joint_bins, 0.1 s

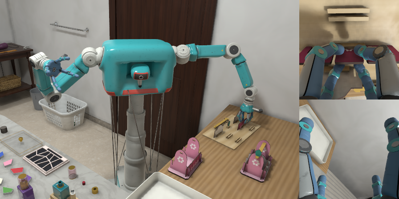R joints -3 44 52 132 -80 67 -126, 359 -412 482, 83 56 -7, 55 -76 35, 126, tips 0 -73 123, 72 0 123, 0 72 123, -72 0 123. L joints 48 97 -113 78 -46 32 -50, 219 701 50, 1 0 -100, 97 -25 1, 26, tips 0 20 123, 20 0 124, 0 -20 123, -20 0 123. Torso joints 545. Base. Camera 1455 -329 853, -87 25 -42, 26 97 4

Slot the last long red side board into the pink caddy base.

128 128 128 128 128 128 128 255 128 128 128 128 128 128 128 128 128 128 128 128 128 128 128 128 128 128 128 33 128 127 128 128 128 128 128 128 128 128 128 128 128 128 128 128
